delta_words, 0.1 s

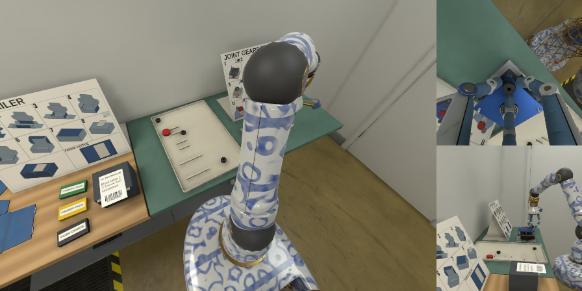R 258 513 502, 0 100 0, -74 0 -67, 29, tips 0 -23 147, 19 11 147, -19 11 147. Base. Camera 613, 0 80 60, 100 0 0

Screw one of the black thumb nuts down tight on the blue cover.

R up 1 near 1 cw 1 close 8t500507500i495497500m505497500
